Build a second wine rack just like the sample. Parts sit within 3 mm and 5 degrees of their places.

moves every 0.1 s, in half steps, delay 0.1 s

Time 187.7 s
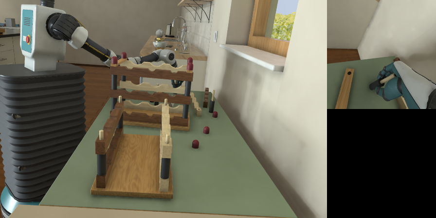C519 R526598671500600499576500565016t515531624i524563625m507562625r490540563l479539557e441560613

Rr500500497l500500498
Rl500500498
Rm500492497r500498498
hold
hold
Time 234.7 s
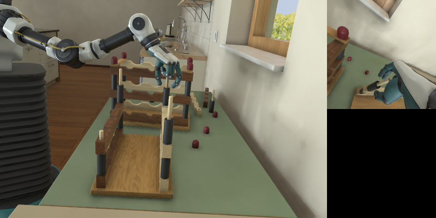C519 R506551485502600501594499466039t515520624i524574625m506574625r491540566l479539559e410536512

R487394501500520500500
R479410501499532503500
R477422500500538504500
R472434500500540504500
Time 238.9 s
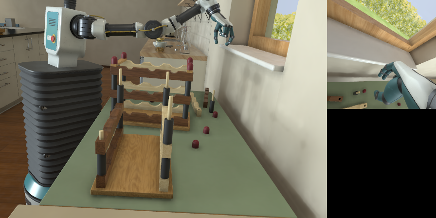C519 R574520589497600501586503450039t515520624i524574625m506574625r491540566l479539559e485511609

hold
hold
hold
hold
R496518500500504500500
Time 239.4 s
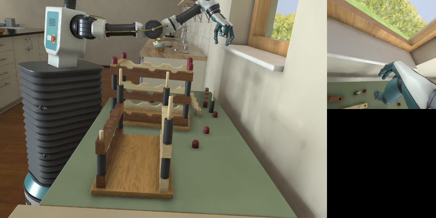C519 R574520589497600501586503450039t515520624i524574625m506574625r491540566l479539559e485511609

R498544501500508500500
R500576500500514500500
R501594497499518498500
R498606497497522499500
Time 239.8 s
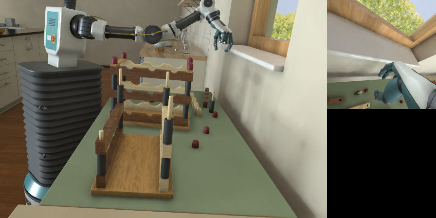C519 R574530589497600501583503444039t515520624i524574625m506574625r491540566l479539559e485517608

R493610497499522498500
R488610495499522498500
R485610495499522498500
R485602495499520498500
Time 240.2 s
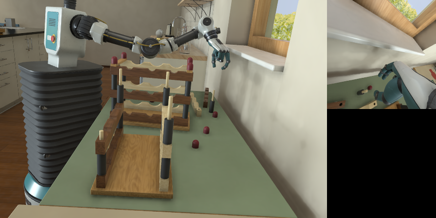C519 R574553589498600500574502433039t515520624i524574625m506574625r491540566l479539559e483534604

R485592498500518496500
R485576498501514497500
R487558498499510498500
R492534498
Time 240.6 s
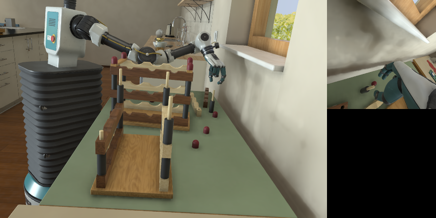C519 R572570588500600500566500425039t515520624i524574625m506574625r491540566l479539559e478546599

R493520500
R495506499502502499500
hold
hold
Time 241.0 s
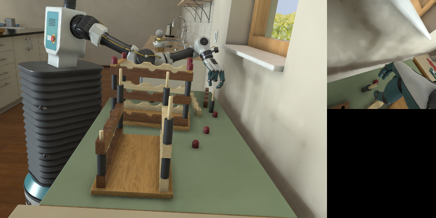C519 R571575588500600500564500423039t515520624i524574625m506574625r491540566l479539559e477549598

hold
R496516500498498501500
R496540500
R496566500
R496576500
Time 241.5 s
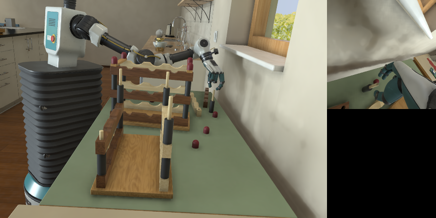C519 R571578588499600500565500424039t515520624i524574625m506574625r491540566l479539559e477551598

R496576500
R497566502
R497546502
R496528500
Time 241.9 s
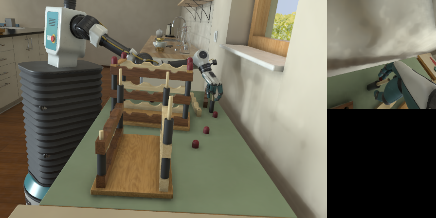C519 R571593588499600500565500424039t515520624i524574625m506574625r491540566l479539559e474555599

R496514500
R496506500
R496500500
hold
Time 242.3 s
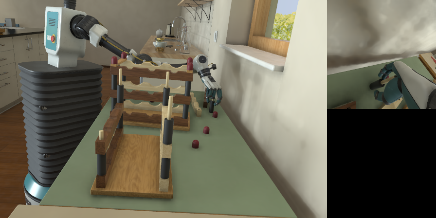C519 R571598588500600500565500424039t515520624i524574625m506574625r491540566l479539559e474556600

hold
Rt500505500i500495500m500495500
hold
Rt500505500i500495500m500495500
Rt500504500i500495500m500495500
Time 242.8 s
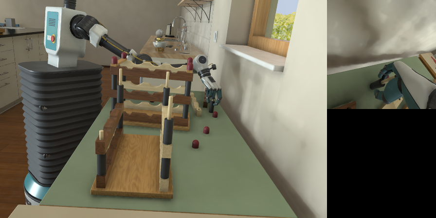C519 R571598588500600500565500424032t515523624i524570625m506570625r491540566l479539559e474556600

Rt500504500i500495500m500495500
Rt500504500i500495500m500495500
Rt500504500i500495500m500495500
Rt500504500i500495500m500495500
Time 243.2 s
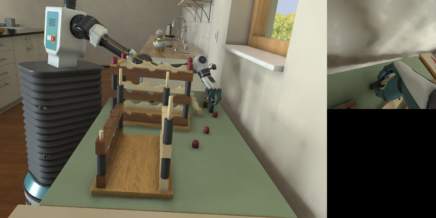C519 R571598588500600500565500424021t515528624i524564625m506564625r491540566l479539559e474556600

Rt500499500i500495500m500500499
Rt500505498i499498499m500498498
Rt501513496i499497498m500495497r500501498l500500498
Rt502517495i499495498m499493498r500500497
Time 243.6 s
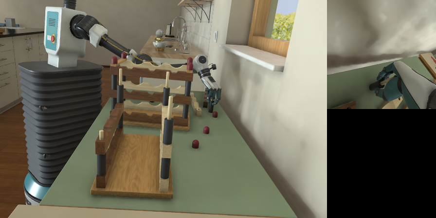C519 R571598588500600500565500424019t515527625i524560626m506562625r491540566l479539559e474556600

Rl500500497
Rt501514496i498493498m499492497r500500497
Ri498492497m500492497r500500497l501501498
Rt501514496l501501498
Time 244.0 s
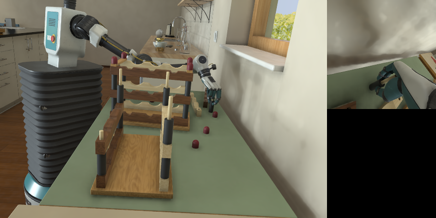C519 R571598588500600500565500424016t516530624i524562625m506562625r491540563l479540556e474556600

Rt501515496r499500497l500501498
Rr499498498l500500498
hold
Rr500498499
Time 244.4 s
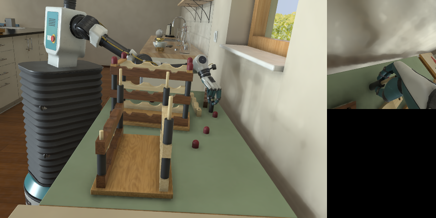C519 R571598588500600500565500424016t515530624i524561625m506561625r490540559l479541554e474556600

hold
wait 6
R497474499
R498450497
R504418491
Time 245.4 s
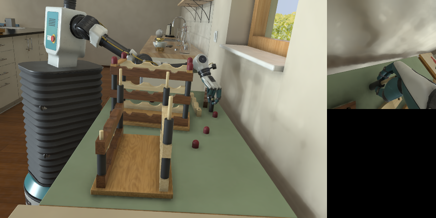C519 R571596588500600500565500424016t515530624i524561625m506561625r490538559l479540553e474556600

R507400484501502502500
R510386478
R508386474499504503500
R506386471
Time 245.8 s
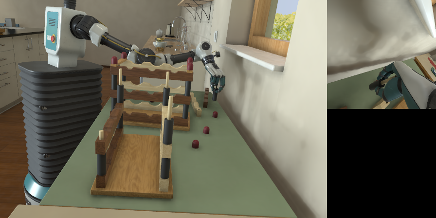C519 R573578585499600500564501423016t515530624i524561625m506561625r490538559l479540553e478548599

R502386468501504502500
R498386466
R493386465503502501500
R490388464502502499500
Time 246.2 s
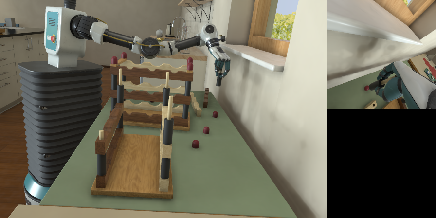C519 R575557579498600501562502422016t515530624i524561625m506561625r490538559l479540553e483534602

R487388463502502499500
R484398465502502499500
R483410471502502499500
R484430477
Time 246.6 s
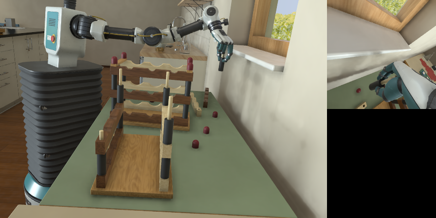C519 R573537572498600502561503421016t515530624i524561625m506561625r490538559l479540553e485520602

R485446483502500499500
R489468490
hold
hold
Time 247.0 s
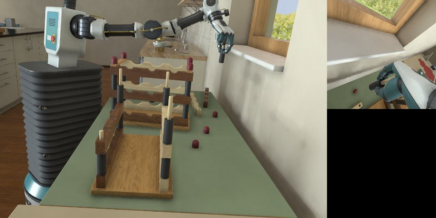C519 R572528569498600503561504421016t515530624i524561625m506561625r490538559l479540553e485511601

hold
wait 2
R492498502
hold
hold
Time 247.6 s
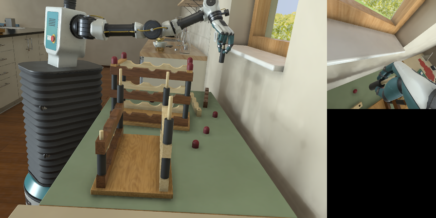C519 R572528569498600503561504421016t515530624i524561625m506561625r490538559l479540553e485511602

R493496500
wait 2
B500499497
B499497490
B497493478
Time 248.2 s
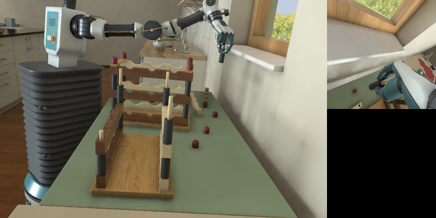C519 R572528568498600503561504421016t515530624i524561625m506561625r490538559l479540553e485511601

B496490466
B495486455
B494484446
B492481437
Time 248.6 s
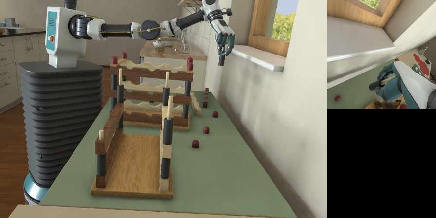C519 R565528540499600503552504415016t515530624i524561625m506561625r490538559l479540553e483511586

B491480430
B491478426
B491477423
B490476419
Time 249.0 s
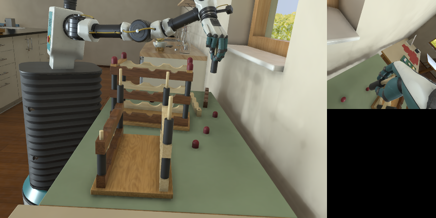C519 R546528491499600504533504406016t515530624i524561625m506561625r490538559l479540553e475511554

B490477420
B490477422
B491478427
B492480432
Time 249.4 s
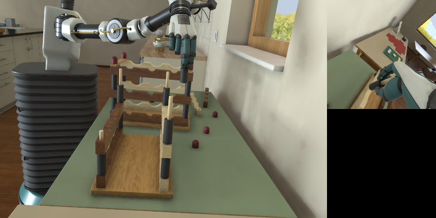C519 R512528442500600504510504401016t515530624i524561625m506561625r490538559l479540553e458511519

B493483440
B494485449
B495488459
B497491469
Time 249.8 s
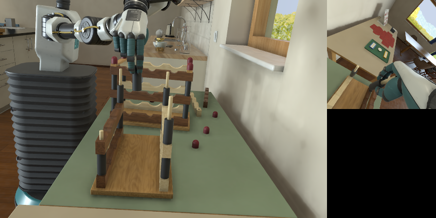C519 R481528412501600504493504400016t515530624i524561625m506561625r490538559l479540553e440512496

B498494481
hold
hold
hold
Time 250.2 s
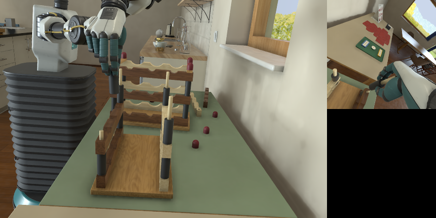C519 R471528405501600504488504401016t515530624i524561625m506561625r490538559l479540553e432511489

hold
hold
hold
hold
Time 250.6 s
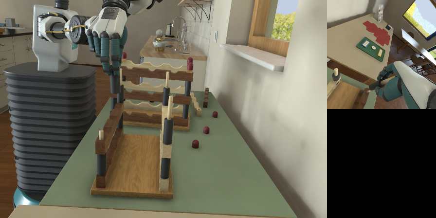C519 R472528405501600504488504401016t515530624i524561625m506561625r490538559l479540553e432511489

hold
R496500505
R489516504498502501500
R480534502498504501500
R470554501497506502500
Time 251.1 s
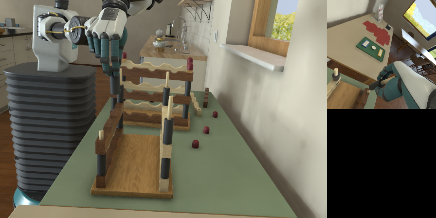C519 R471529405501600503488503401016t515530624i524561625m506561625r490538559l479540553e432513489

R464564503496506500500
R465560507496506500500
R470546508
R481528507498502501500
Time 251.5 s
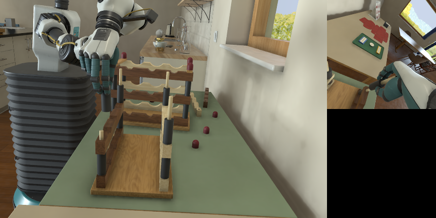C519 R466541405500600501484501401016t515530624i524561625m506561625r490538559l479540553e423531483

R487516505
hold
hold
hold
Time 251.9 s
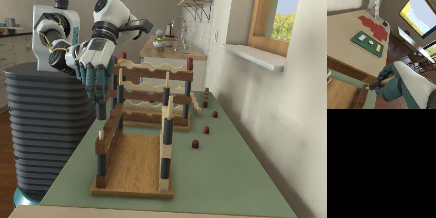C519 R464546405500600500483500401016t515530624i524561625m506561625r490538559l479540553e418536481

hold
R498496504
hold
hold
hold
hold
R497496502
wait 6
R498508501499500503500
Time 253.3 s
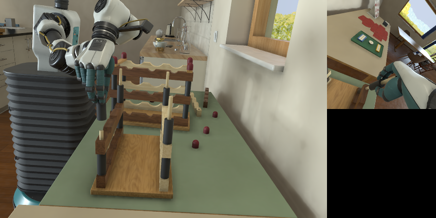C519 R464546405500600500483500401016t515530624i524561625m506561625r490538559l479540553e418536481

R498520501
R498530501498500504500
R497528502
R497522502
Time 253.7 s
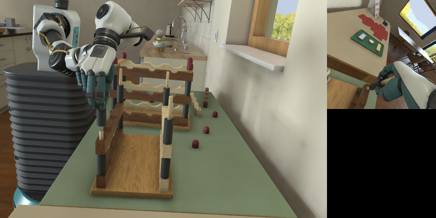C519 R464550405497600499483499401016t515530624i524561625m506561625r490538559l479540553e417537481

R498514504500500500500
R498510504
R498510504
R497514502
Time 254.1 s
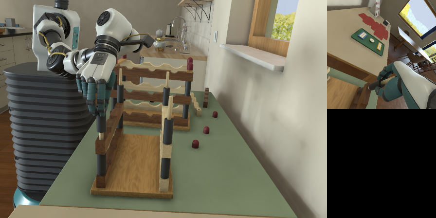C519 R464554405497600499483499401016t515530624i524561625m506561625r490538559l479540553e416539481

R497518502
R495518503
R496516505
R498510504
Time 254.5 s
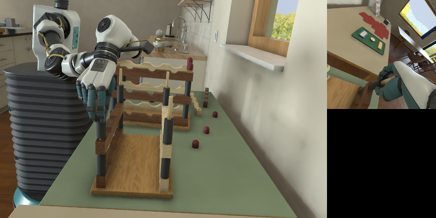C519 R464558405497600499483499401016t515530624i524561625m506561625r490538559l479540553e414541481

R498506504
hold
R497500502
hold
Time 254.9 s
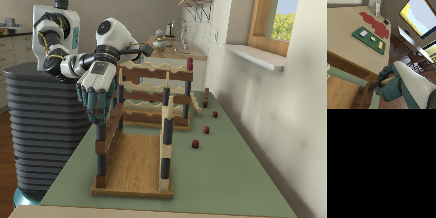C519 R464559405497600499483498401016t515530624i524561625m506561625r490538559l479540553e413542481

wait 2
Rt500508498i499496499m500496499
Rt500501500i500500501m500499500
Rt500498500i500502500m500502500
Rt500496500i500504500m500504500
Rt500491500i500511500m500512500r500500502l500500502
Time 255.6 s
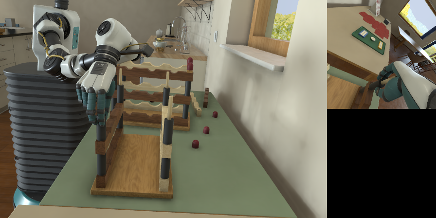C519 R464560405497600499483499401020t515527624i524563625m506563625r490538559l479540553e413542481

Rt500491500m500511500l500499504
Rt500495500i500507500m500507500r500501504
Rt500499500l500499504
Rl500500502
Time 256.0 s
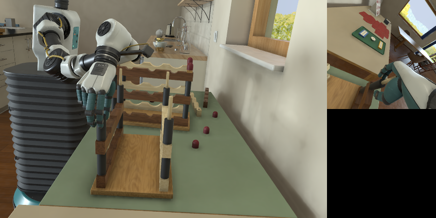C519 R464560405497600499483499401039t515519624i524573626m506574625r490538562l478539557e413542481

Rr500501501l500500502
Rr500501501
Rr500501501
R498494504r500501501
R498488504r500501502
R496480505
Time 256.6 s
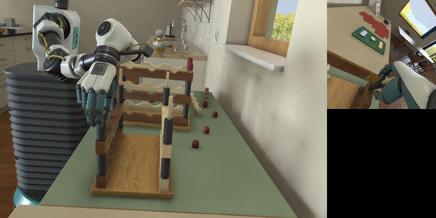C519 R464560405497600499483499401039t515520624i524574626m506574625r490540565l478539559e413542481

R496468505
R497448502
R497424502
R501406506
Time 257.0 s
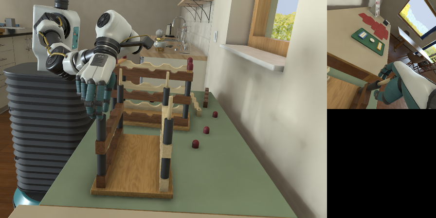C519 R464553405497600499483499401039t515520624i524574626m506574625r490540566l478539559e415540481

R507400512
R519404524503498501500
R533410536
R540420544505498501500
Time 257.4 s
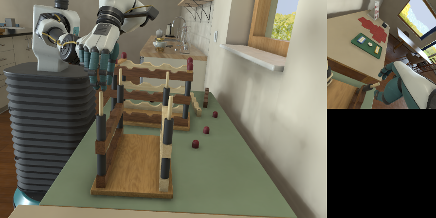C519 R467535407497600500484500401039t515520624i524574626m506574625r490540566l478539559e426529485

R538430545505496501500
R530442538
R523454531503498501500
R512470521
